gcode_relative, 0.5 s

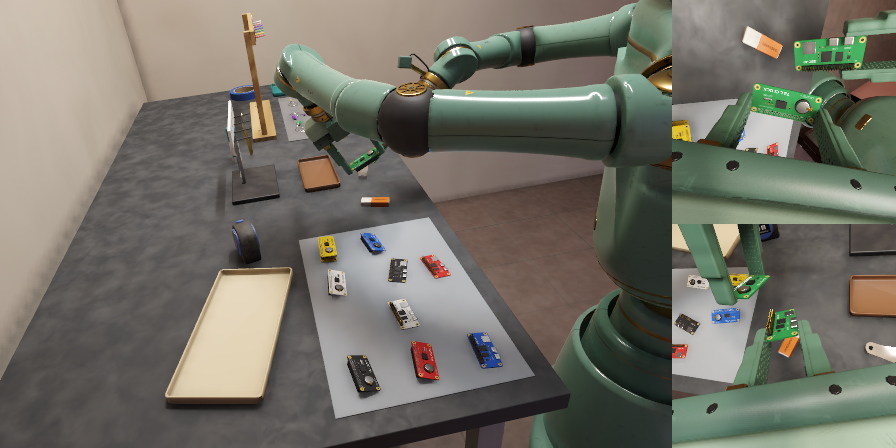R 563 18 135, 46 63 -63, 81 -59 0, 30. L 582 109 135, -38 -31 -87, -75 -45 49, 64. Camera 197 895 537, 43 -73 -53, -89 -45 -9

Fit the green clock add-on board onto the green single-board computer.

T1 G91 G1 X0.0 Y0.0 Z0.0 A0.0 B0.0 C0.0 S19.8
T2 G91 G1 X7.8 Y-31.1 Z28.5 A-2.1 B7.4 C17.3 S53.7
